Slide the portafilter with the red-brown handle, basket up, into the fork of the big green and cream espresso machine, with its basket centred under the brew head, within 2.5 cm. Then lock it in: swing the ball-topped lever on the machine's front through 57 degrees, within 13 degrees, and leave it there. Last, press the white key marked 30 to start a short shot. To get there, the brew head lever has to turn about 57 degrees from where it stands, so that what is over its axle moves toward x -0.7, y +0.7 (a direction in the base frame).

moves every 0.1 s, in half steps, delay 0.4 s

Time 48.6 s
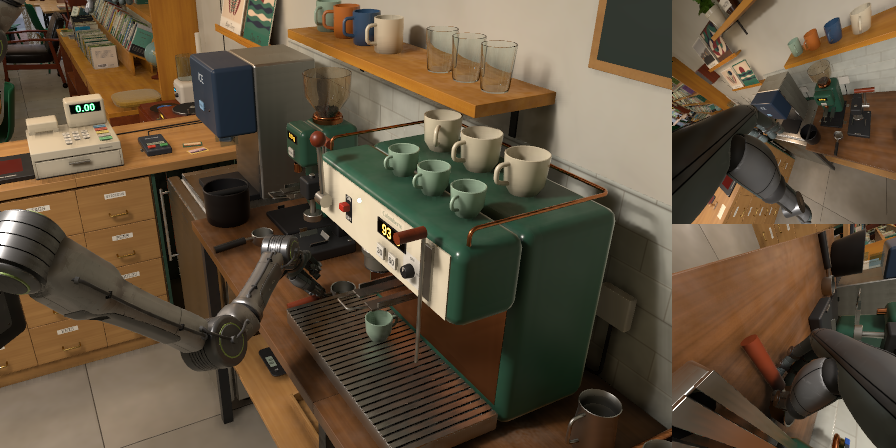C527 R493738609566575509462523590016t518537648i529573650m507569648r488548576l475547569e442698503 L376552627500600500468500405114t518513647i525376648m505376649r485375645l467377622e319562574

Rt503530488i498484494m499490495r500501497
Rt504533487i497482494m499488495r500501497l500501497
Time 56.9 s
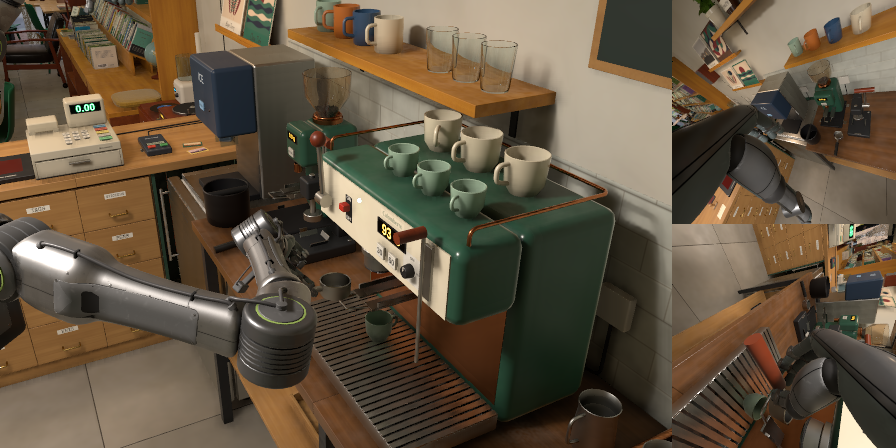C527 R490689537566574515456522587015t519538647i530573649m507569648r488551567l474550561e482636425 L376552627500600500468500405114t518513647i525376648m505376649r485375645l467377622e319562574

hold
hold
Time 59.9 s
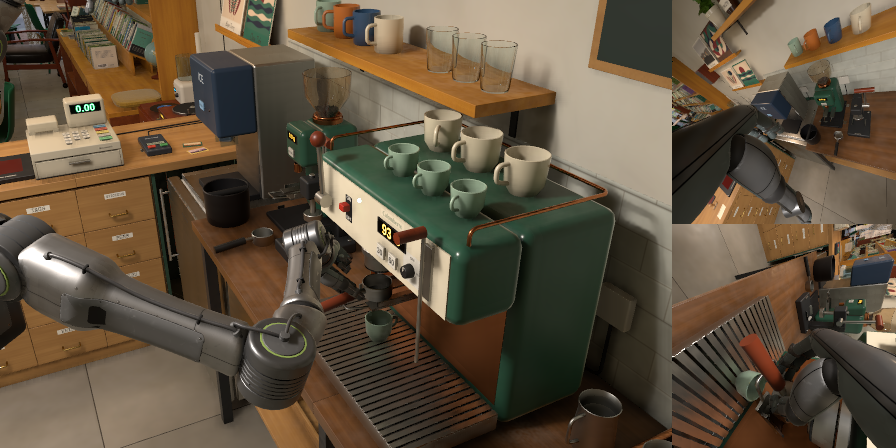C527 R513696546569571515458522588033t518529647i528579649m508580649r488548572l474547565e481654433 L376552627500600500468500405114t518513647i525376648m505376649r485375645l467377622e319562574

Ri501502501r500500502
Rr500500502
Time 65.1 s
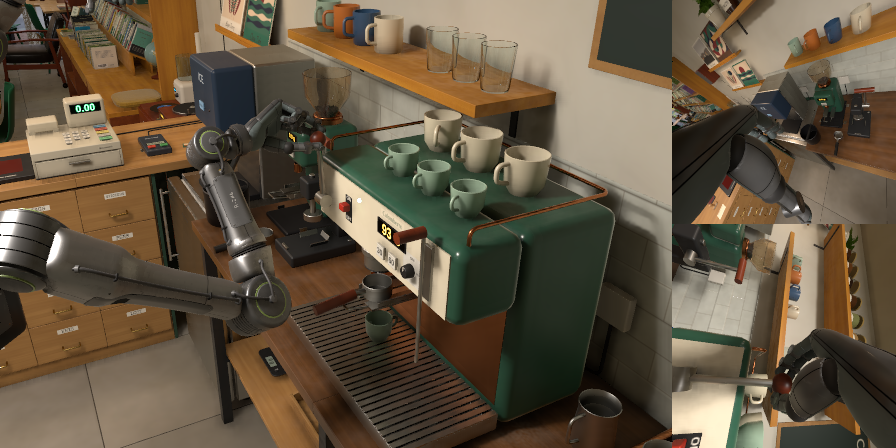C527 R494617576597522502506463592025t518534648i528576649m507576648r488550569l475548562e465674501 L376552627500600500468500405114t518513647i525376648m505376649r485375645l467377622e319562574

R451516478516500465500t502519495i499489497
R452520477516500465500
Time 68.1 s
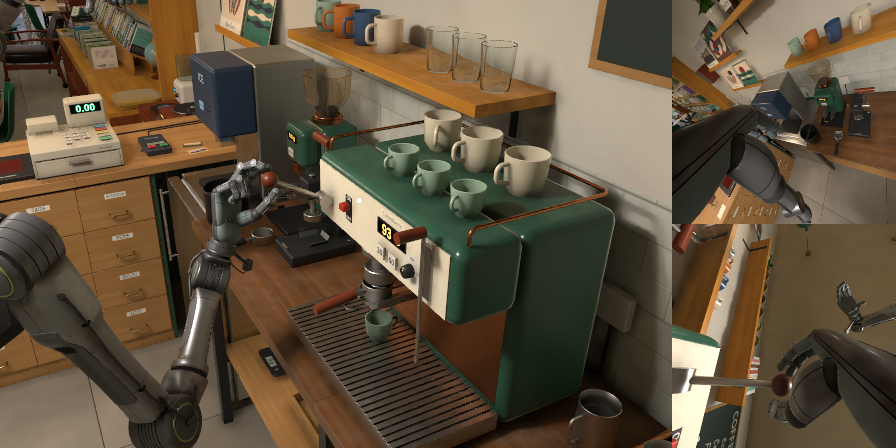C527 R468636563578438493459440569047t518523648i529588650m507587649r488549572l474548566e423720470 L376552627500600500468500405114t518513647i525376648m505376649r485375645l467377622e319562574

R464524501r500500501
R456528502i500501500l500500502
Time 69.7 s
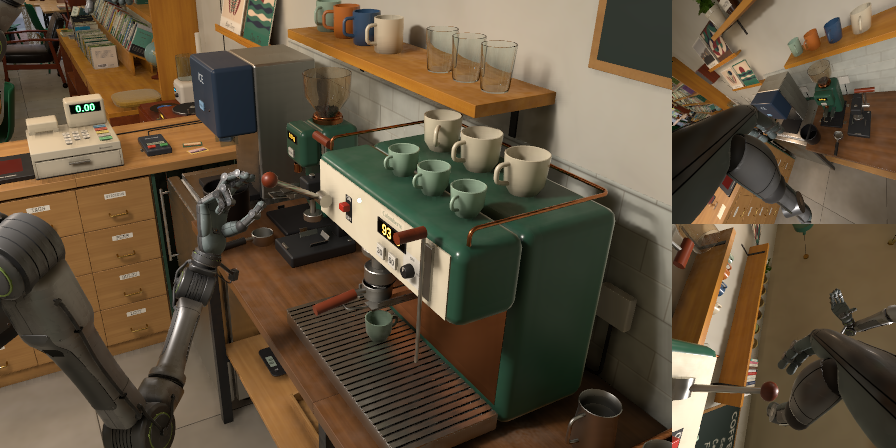C527 R459643563578438493459440569056t517519648i529592649m508593649r488548579l475547571e410724470 L376552627500600500468500405114t518513647i525376648m505376649r485375645l467377622e319562574

Rt508503501i500506501m500502501
Rt539523497i501529498m500514502r500497507l500500502
R497498498t560549481i502553487m500542501r498512542l499500519
Rt552570460i503560473m498574482r493563563l490530549
Rt515576448i501541475m498564475r491615532l478582539
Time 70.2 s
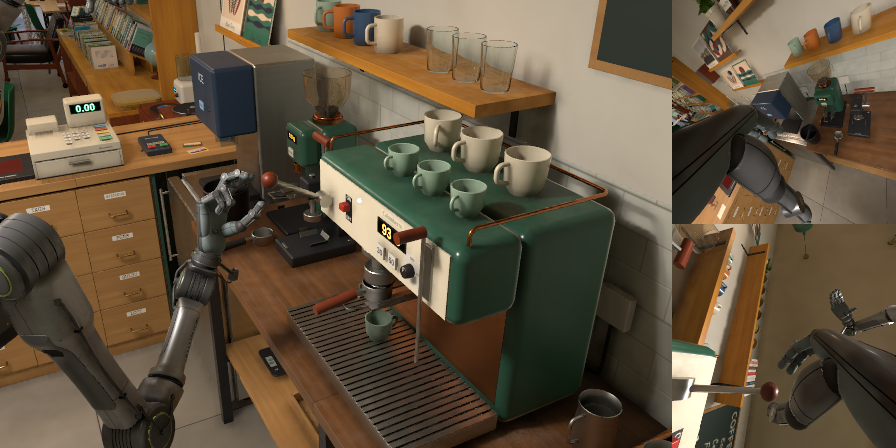C527 R459643563578438493459440569056t518519648i529593649m508593649r488548579l475547571e410724471 L376552627500600500468500405114t518513647i525376648m505376649r485375645l467377622e319562574

Rt485557459m498534480r494607490l477594505
Rt483528480i500509491m499512489r499548482l488554488
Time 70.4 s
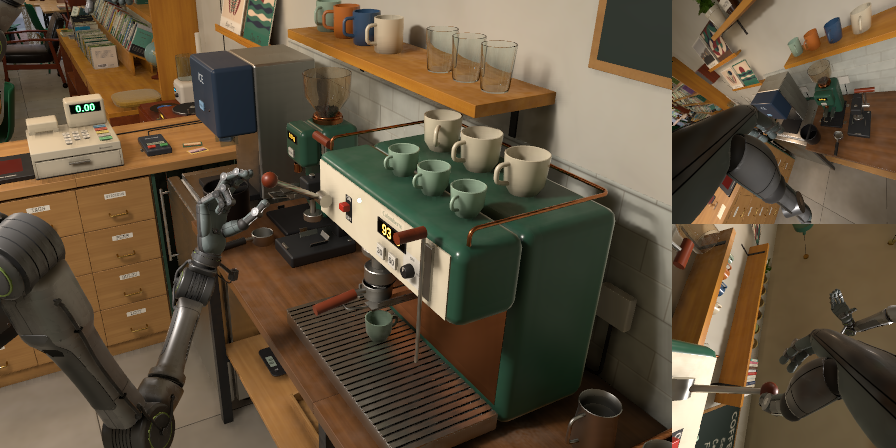C527 R459643563578438493459440569058t546532648i529613649m508603651r488545585l475546573e410724471 L376552627500600500468500405114t518513647i525376648m505376649r485375645l467377622e319562574

Rt491507496i499501500r500512491l499514491
Rt499490508i492473521m499473517r501487509l501500500
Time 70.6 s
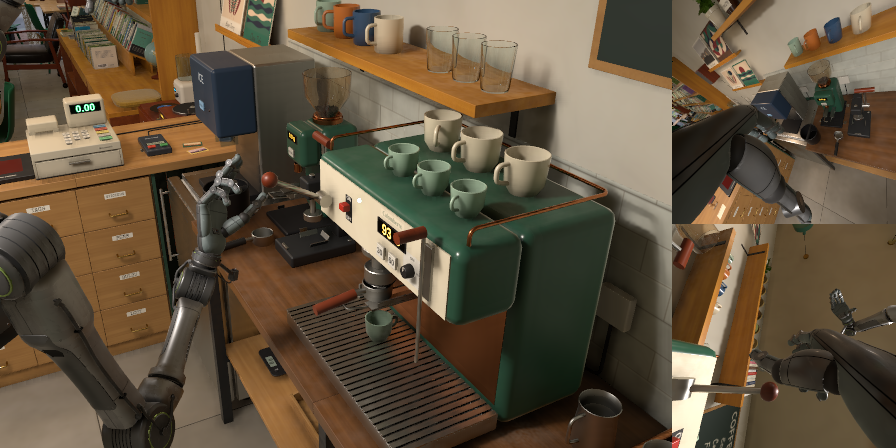C527 R459643563578438493459440569058t586580619i531655630m507657642r483586641l471562613e410724471 L376552627500600500468500405114t518513647i525376648m505376649r485375645l467377622e319562574

Rt492473515i488432534m499415520r503443519l503478511
Rt480458513i491411525m501385479r507396492l513429506
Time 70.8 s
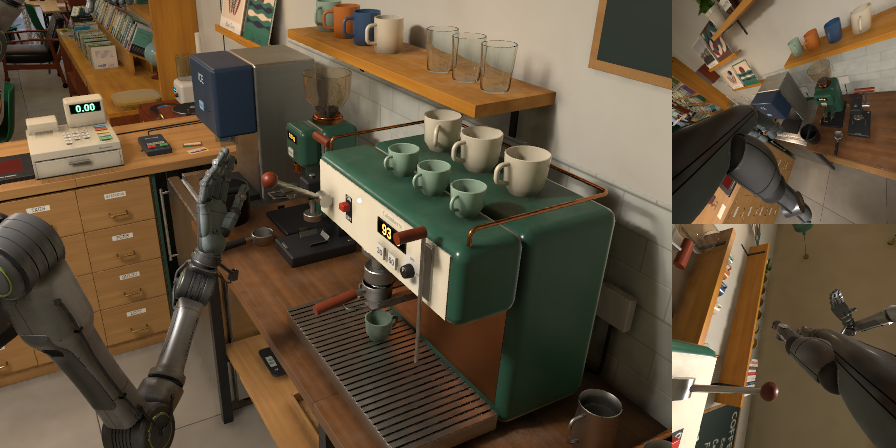C527 R459643563578438493459440569034t574618591i531665621m506675629r479663626l452634612e410724470 L376552627500600500468500405114t518513647i525376648m505376649r485375645l467377622e319562574

Rt465450500i498427504m503415444r507406446l519414470
Rt468460494m502465451r504451439l514442451
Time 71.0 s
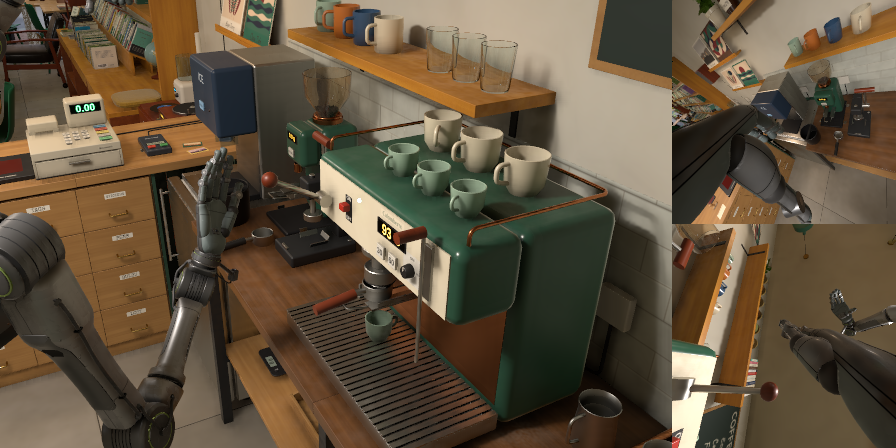C527 R459643563578438493459440569033t570621590i530666621m505677627r479664624l453637610e410724470 L376552627500600500468500405114t518513647i525376648m505376649r485375645l467377622e319562574

Rt481477494m501494481l509484461
Rt492491496i500497499m501499493r501500491
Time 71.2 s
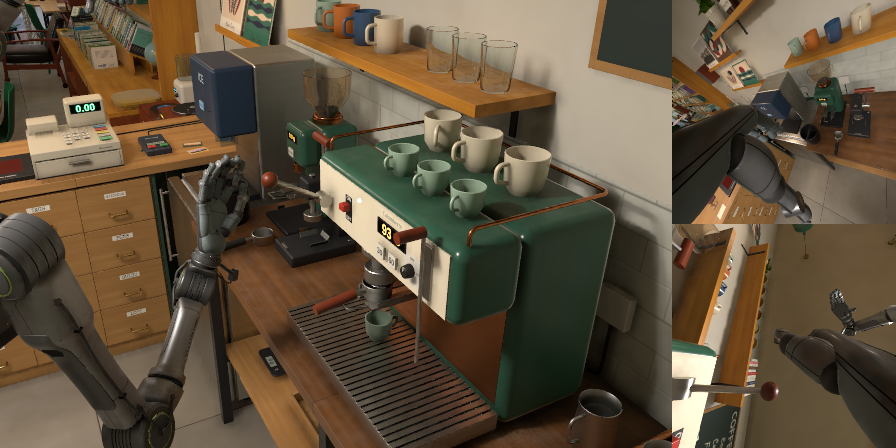C527 R459643563578438493459440569000t563602603i520615651m504612649r482621643l455621619e410724470 L376552627500600500468500405114t518513647i525376648m505376649r485375645l467377622e319562574

Rt495498496m500500495r500500497l501500495
R498504489502498501500
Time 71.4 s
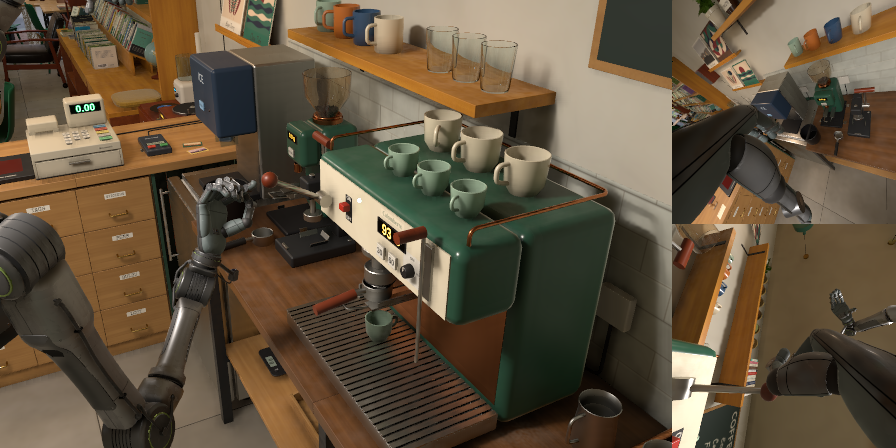C527 R459643563578438493459440569000t541570603i520565650m507554602r487550599l468550598e410724470 L376552627500600500468500405114t518513647i525376648m505376649r485375645l467377622e319562574

R505516474503492502500t498500498
R516528449505484506500t498499498
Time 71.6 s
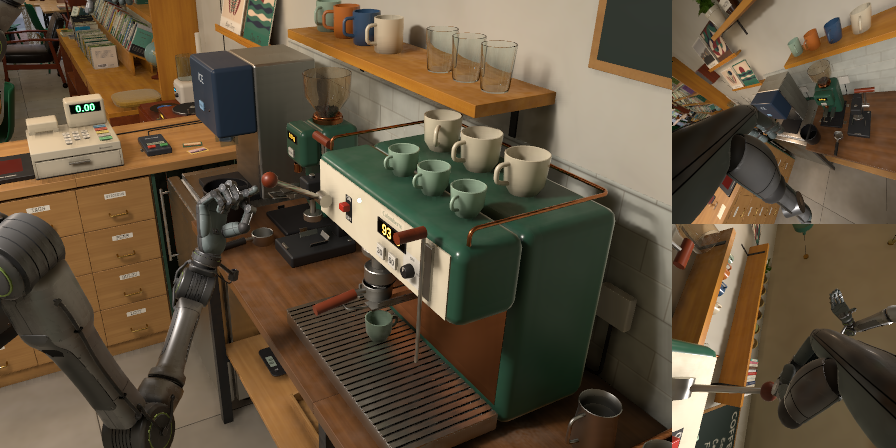C527 R459643563578438493459440569000t531555601i520560649m507552593r488548581l473546574e410724470 L376552627500600500468500405114t518513647i525376648m505376649r485375645l467377622e319562574

R528538426507474510500
R541542408509468514500t499500498
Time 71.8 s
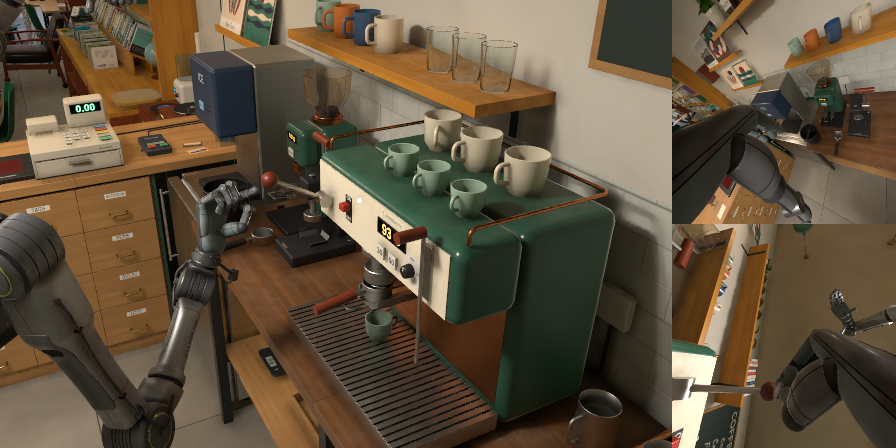C527 R459643563578438493459440569000t528553599i520557648m507552589r488548579l473546572e410724470 L376552627500600500468500405114t518513647i525376648m505376649r485375645l467377622e319562574

R554540401510462517500t499501498
R566534399511460518500
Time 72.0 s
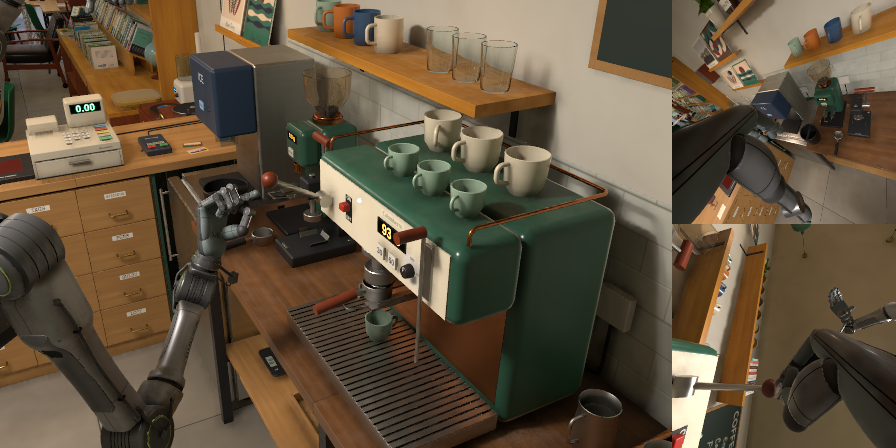C527 R460645561579439494458439567000t527552598i520557648m507552589r488548579l474546571e410724469 L376552627500600500468500405114t518513647i525376648m505376649r485375645l467377622e319562574

R574526401512458521500
R579520404512458521500
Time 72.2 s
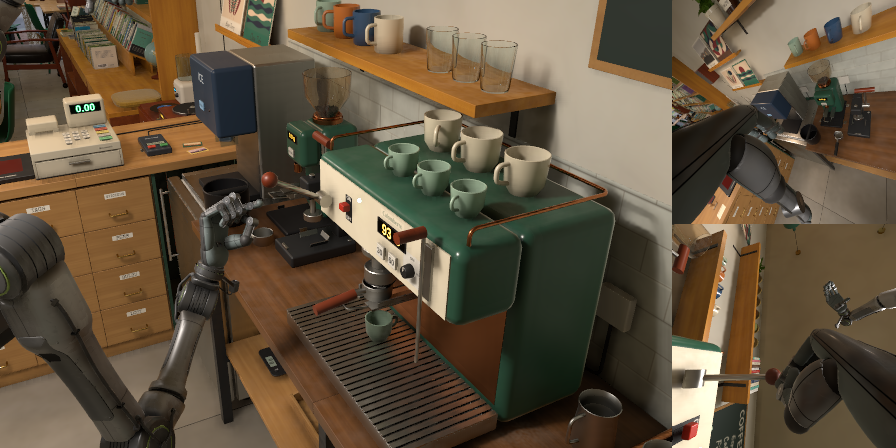C527 R462648555581442500455437562000t526552597i521556648m507552589r488548579l474546571e412724461 L376552627500600500468500405114t518513647i525376648m505376649r485375645l467377622e319562574

R582516407513460522500
R587512408510460523500
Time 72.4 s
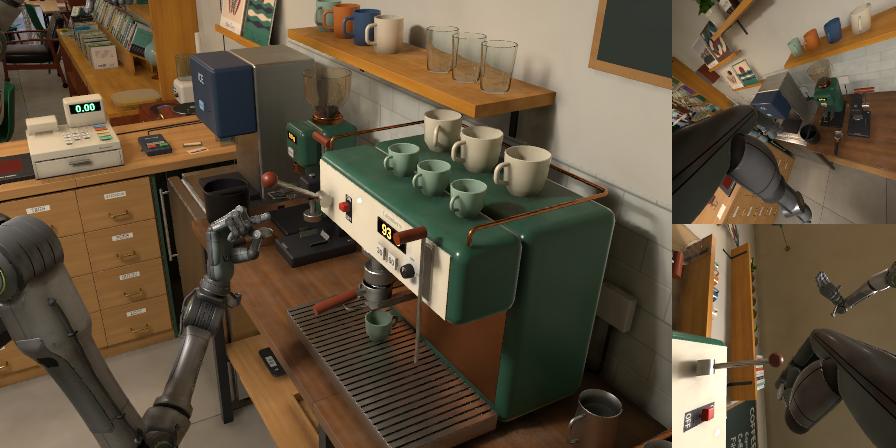C527 R468652547584446508451433555000t525552596i521556648m507552589r488548579l474546571e417723449 L376552627500600500468500405114t518513647i525376648m505376649r485375645l467377622e319562574

R591510408510462523500
R598508413509462524500
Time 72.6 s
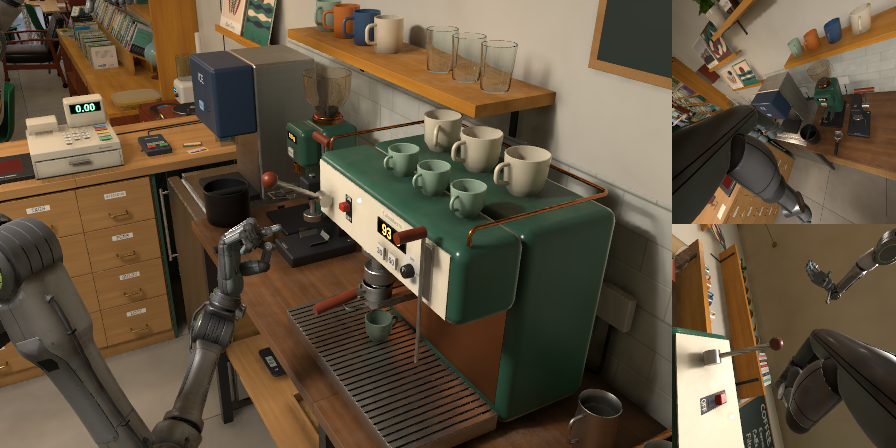C527 R474655540585450517449428547000t525552596i521556648m507552589r488548579l474546571e424718437 L376552627500600500468500405114t518513647i525376648m505376649r485375645l467377622e319562574

R606506419511464526500
R616504439509468522500
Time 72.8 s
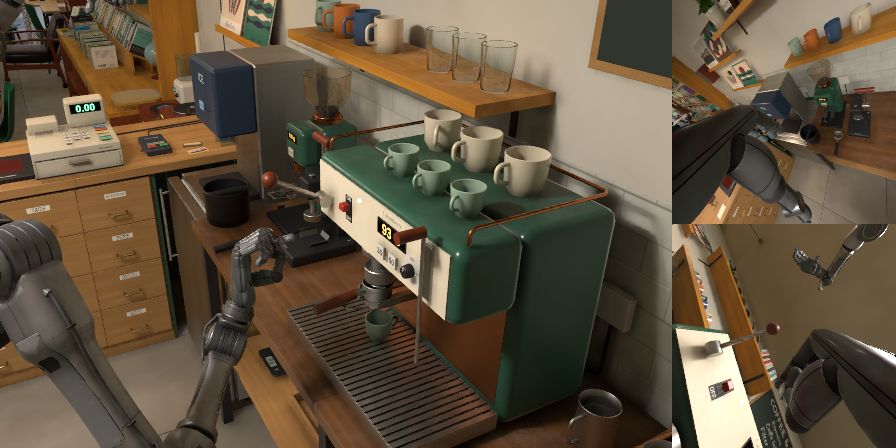C527 R482657532585455526448423538000t525552595i521556648m507552589r488548579l474546571e433710425 L376552627500600500468500405114t518513647i525376648m505376649r485375645l467377622e319562574

R621502466507476518500
R614500495506484512500
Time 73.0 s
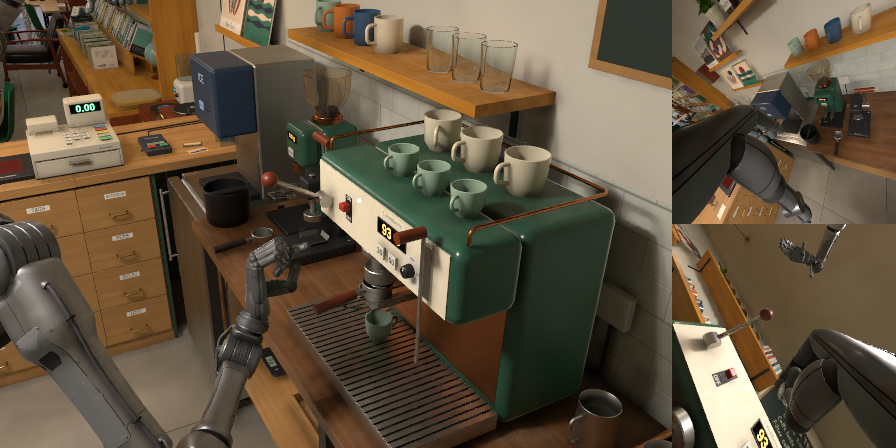C527 R489658525585460536449419530000t525552595i521556648m507552589r488548579l474546571e441700415 L376552627500600500468500405114t518513647i525376648m505376649r485375645l467377622e319562574

R595496516
R574496525
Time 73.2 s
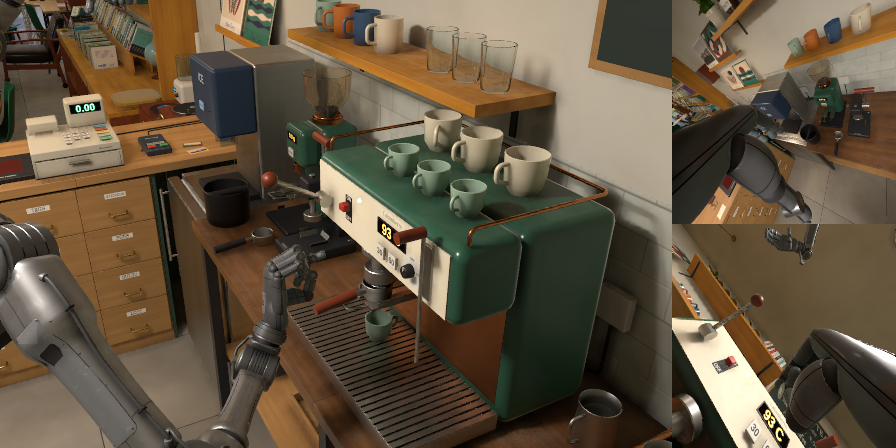C527 R498659519583466544453415522000t525552595i521556648m507552589r488548579l474546571e449689407 L376552627500600500468500405114t518513647i525376648m505376649r485375645l467377622e319562574

R554496525
R540496520500504500500
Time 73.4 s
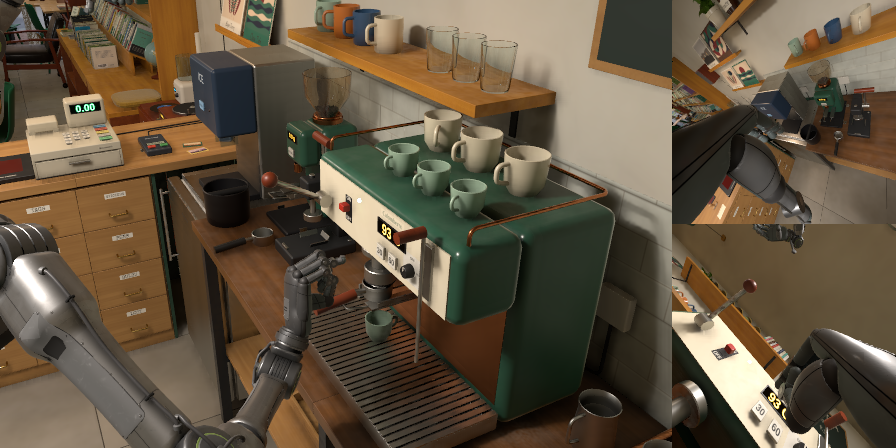C527 R509660517581469550455412517000t525552595i521556648m507552589r488548579l474546571e455679404 L376552627500600500468500405114t518513647i525376648m505376649r485375645l467377622e319562574

R529496514
R518496509
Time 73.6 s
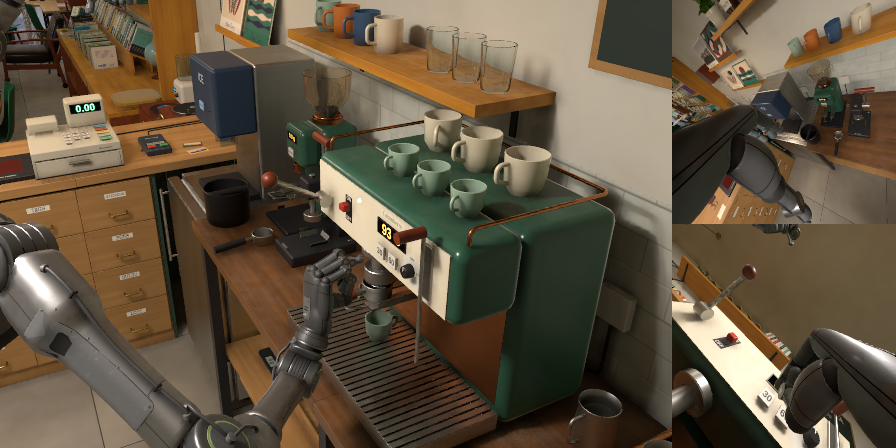C527 R517660519580469552456411515000t525552595i521556648m507552589r488548579l474546571e459677407 L376552627500600500468500405114t518513647i525376648m505376649r485375645l467377622e319562574

hold
R504498501
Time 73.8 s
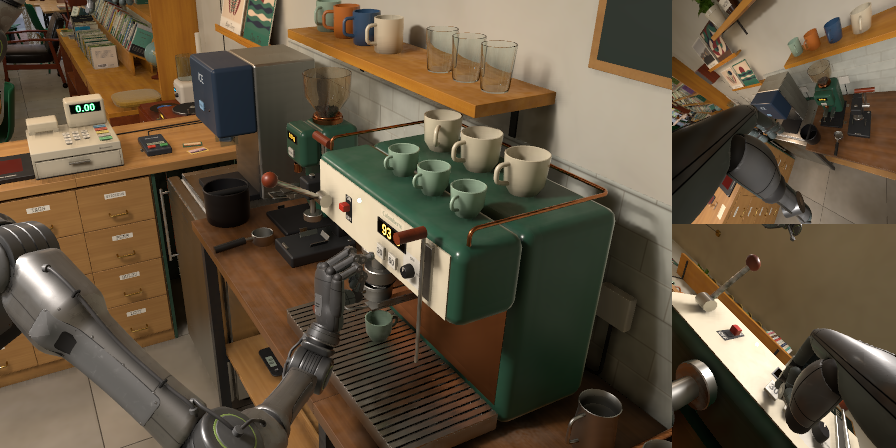C527 R521660521580469552456411515000t525552595i521556648m507552589r488548579l474546571e461677410 L376552627500600500468500405114t518513647i525376648m505376649r485375645l467377622e319562574

hold
R494498495i500503501
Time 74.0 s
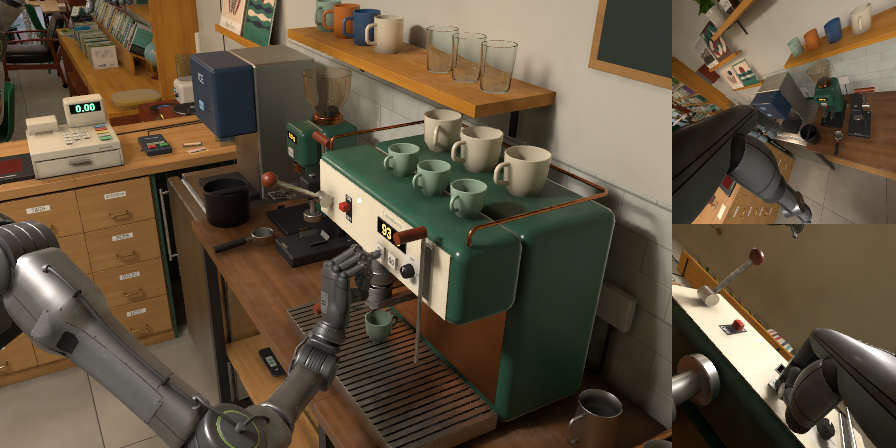C527 R524660522580469551456411515000t525552595i521556648m507552589r488548579l474546571e462678413 L376552627500600500468500405114t518513647i525376648m505376649r485375645l467377622e319562574

R474498485
R449498474
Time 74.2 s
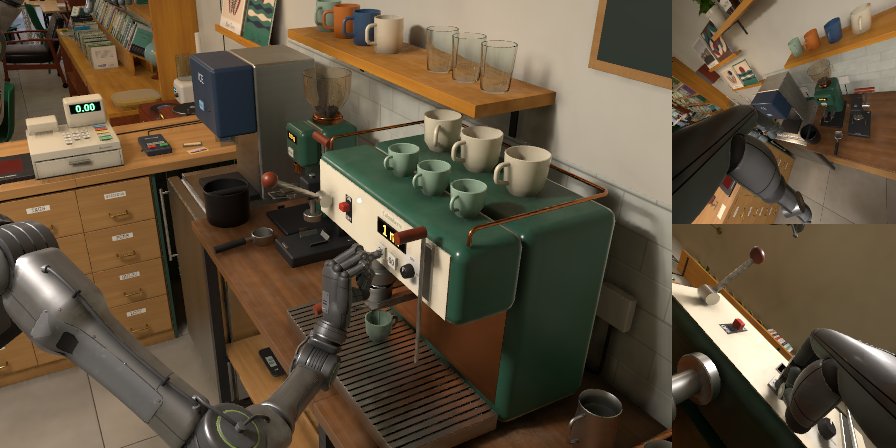C527 R524660522580469551456411515000t525552595i521555648m507552589r488548579l474546571e462678414 L375552627500600500468500405114t518513647i525376648m505376649r485375645l467377622e319562574

R426496465
R414494458i499501500
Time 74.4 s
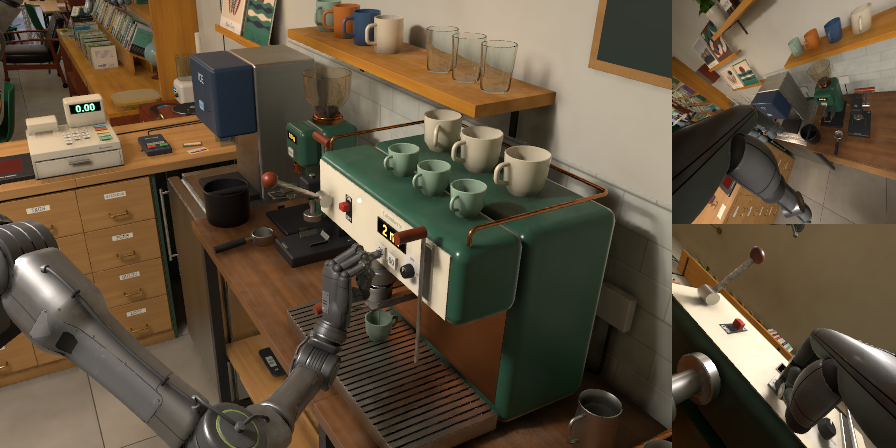C527 R524660522580469551456411515000t525552595i521556648m507552589r488548579l474546571e462678414 L375552627500600500468500405114t518513647i525376648m505376649r485375645l467377622e319562574

R412494457
R423496462
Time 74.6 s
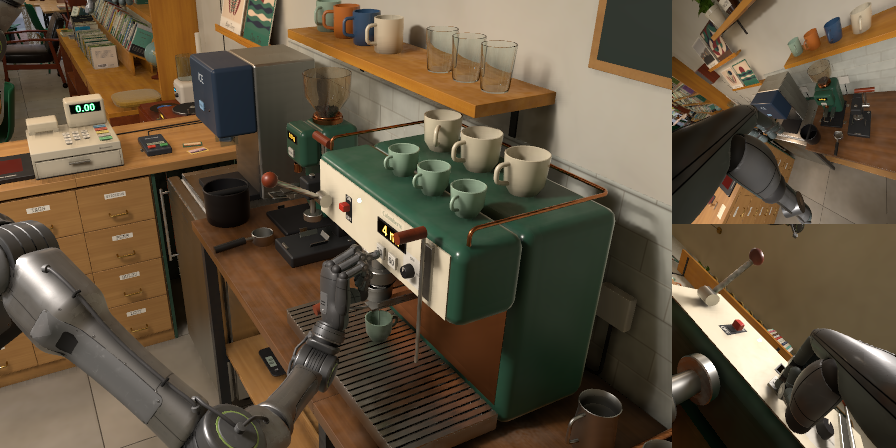C527 R523660521581470551457411516000t525552595i521557648m507552589r488548579l474546571e461678413 L376552627500600500468500405114t518513647i525376648m505376649r485375645l467377622e319562574

R440498470i500502501
R460498480
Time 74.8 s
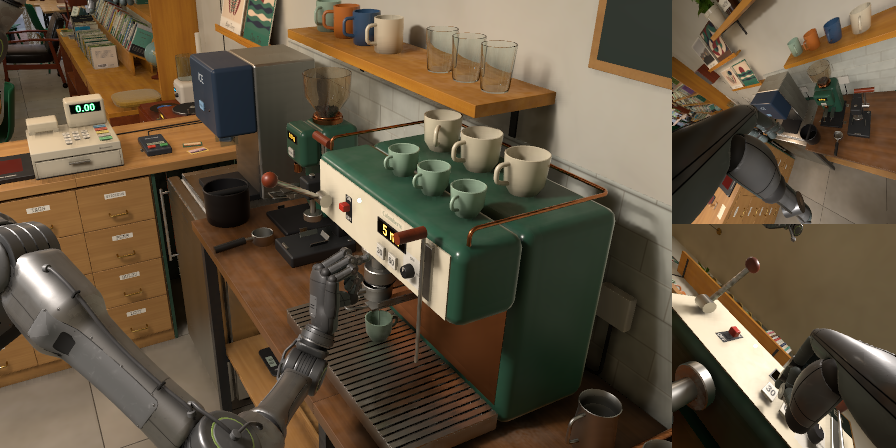C527 R517660518581470551457411516000t525552595i521557648m507552589r488548579l474546571e460677409 L376552627499600500468500405114t518513647i525376648m505376649r485375645l467377622e319562574

R478498489
hold
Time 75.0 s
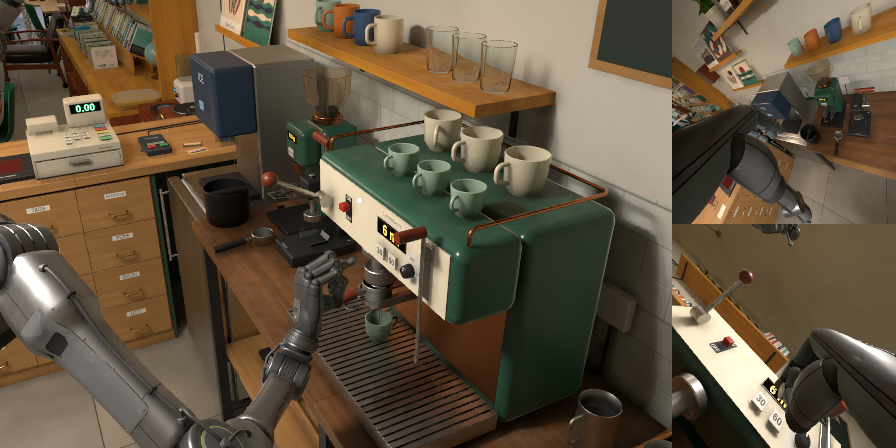C527 R509660515581470551457411516000t525552595i521555648m507552589r488548579l474546571e457676404 L376552627500600500468500405114t518513647i525376648m505376649r485375645l467377622e319562574

hold
hold
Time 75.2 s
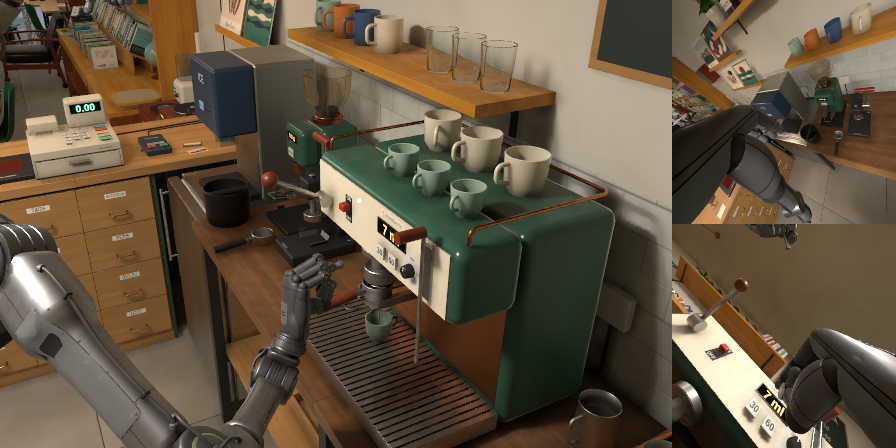C527 R504660512581470551457411516000t525552595i521556648m507552589r488548579l474546571e455676400 L375552627500600500468500405114t518513647i525376648m505376649r485375645l467377622e319562574

hold
hold
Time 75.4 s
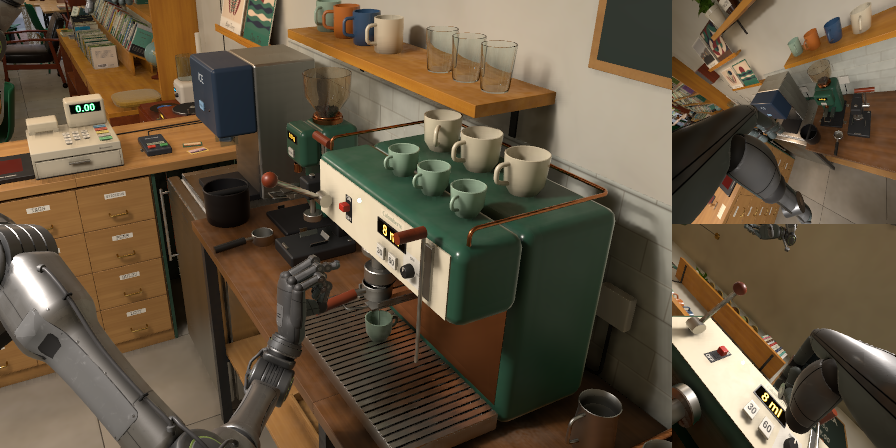C527 R503660512581470551457411516000t525553595i521557648m507552589r488548579l474546571e454676399 L376552627500600500468500405114t518513647i525376648m505376649r485375645l467377622e319562574

hold
hold
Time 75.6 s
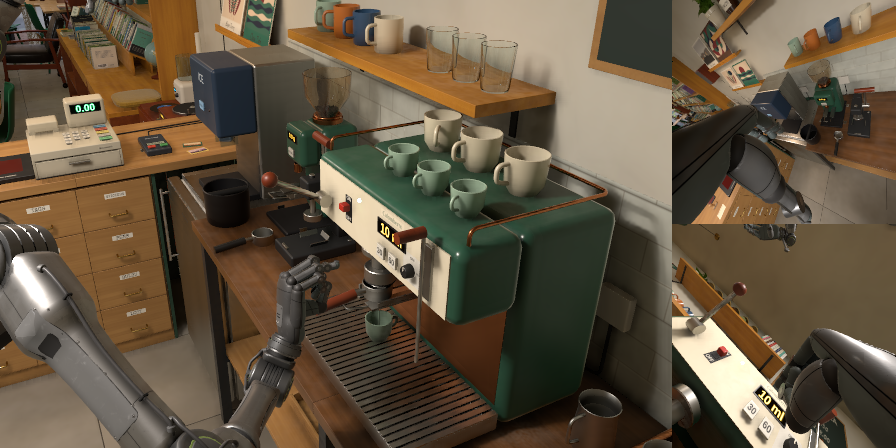C527 R503660512581470551457411516000t525553595i521557648m507552589r488548579l474546571e454676399 L376552627500600500468500405114t518513647i525376648m505376649r485375645l467377622e319562574

hold
hold
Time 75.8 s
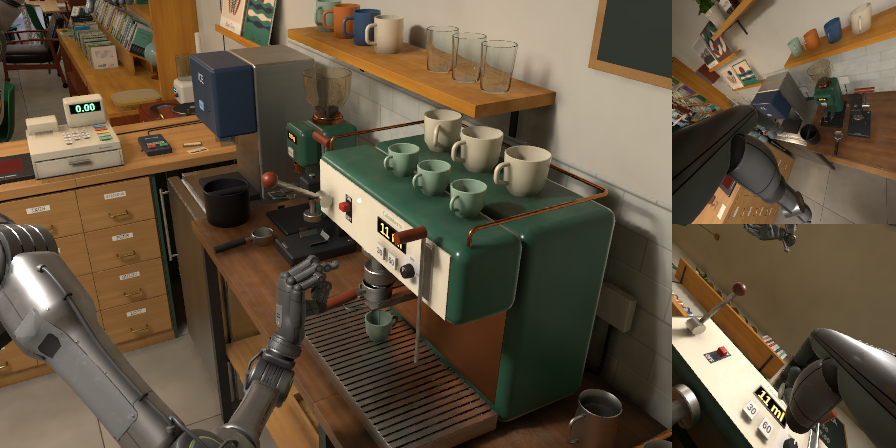C527 R503660512581470551457411516000t525553595i521557648m507552589r488548579l474546571e454676399 L376552627500600500468500405114t518513647i525376648m505376649r485375645l467377622e319562574

hold
hold
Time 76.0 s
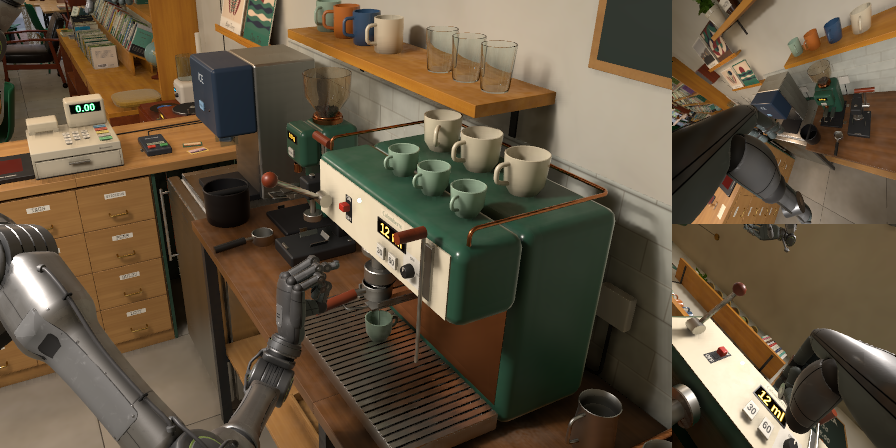C527 R503660511581470551457411516000t525553595i521557648m507552589r488548579l474546571e454676399 L376552627500600500468500405114t518513647i525376648m505376649r485375645l467377622e319562574

hold
hold
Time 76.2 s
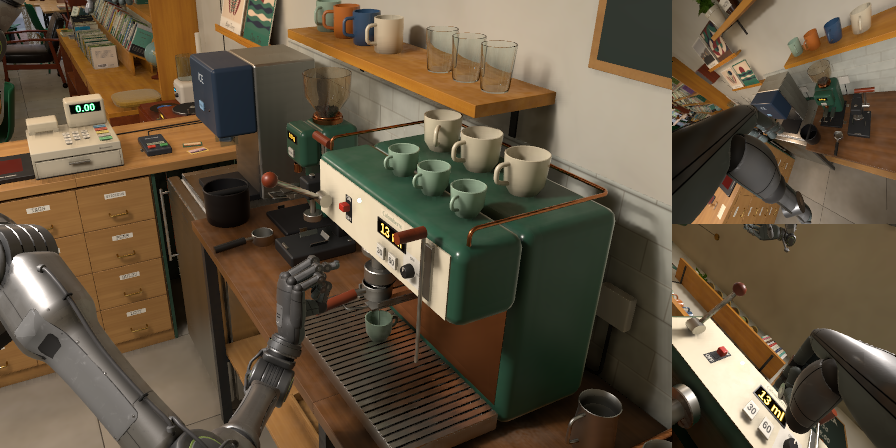C527 R503660512581470551457411516000t525553595i521557648m507552589r488548579l474546571e454676399 L376552627500600500468500405114t518513647i525376648m505376649r485375645l467377622e319562574

hold
hold
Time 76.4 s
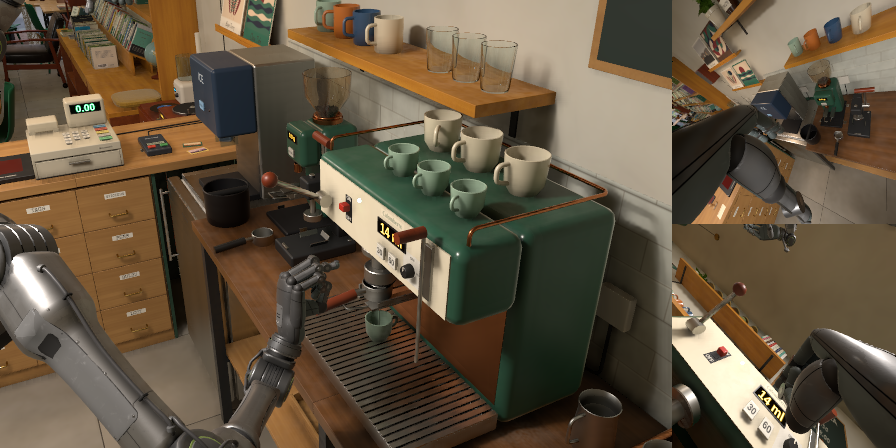C527 R503660512581470551457411516000t525553595i521557648m507552589r488548579l474546571e454676399 L376552627500600500468500405114t518513647i525376648m505376649r485375645l467377622e319562574

hold
hold
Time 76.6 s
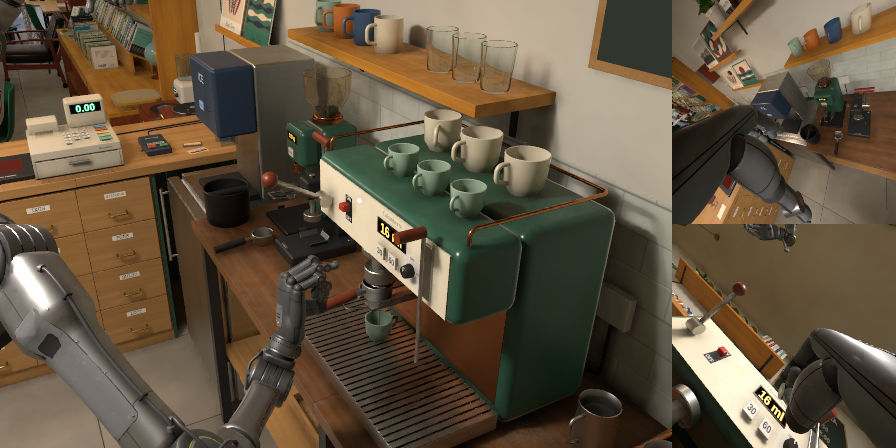C527 R503660512581470551457411516000t525553595i521557648m507552589r488548579l474546571e454676399 L376552627500600500468500405114t518513647i525376648m505376649r485375645l467377622e319562574

hold
hold
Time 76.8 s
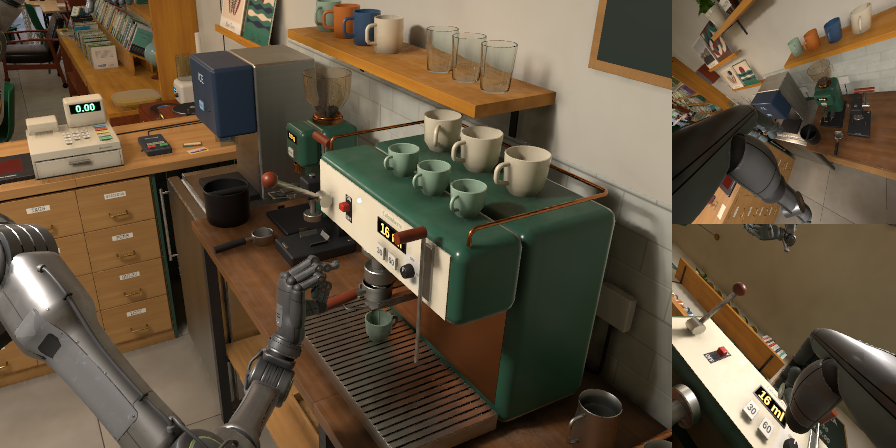C527 R503660512581470551457411516000t525553595i521557648m507552589r488548579l474546571e454676399 L376552627500600500468500405114t518513647i525376648m505376649r485375645l467377622e319562574

done
